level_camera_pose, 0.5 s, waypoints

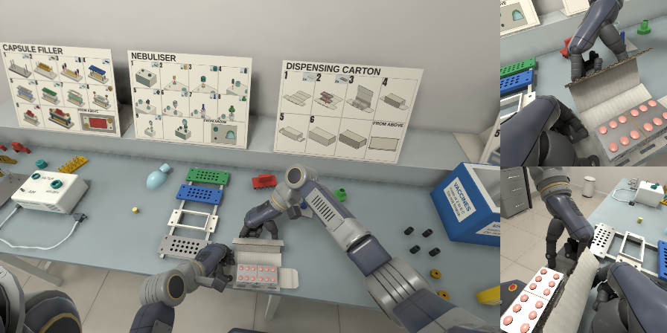R 25 670 282, 3 90 -44, -100 5 5, 48, tips 15 3 124, 15 89 125, 6 43 75, -10 40 66, -21 39 60. L -54 694 221, 41 91 -6, -15 1 -99, 15, tips 15 -24 125, 15 -66 126, 6 -44 74, -10 -40 66, -21 -39 60. Base. Camera 1512, 0 76 65, 100 0 0
R506668320503590456400505505048t500500500i500500500m500500500r500500500l500500500 L486674305541591494485501401015t500500500i500500500m500500500r500500500l500500500 B500500500

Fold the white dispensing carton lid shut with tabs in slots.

R507673324502590456400505505048t501500500i500501500m500501499r500499500 L487677305541591496485502401000t496485497i500501500r500500499
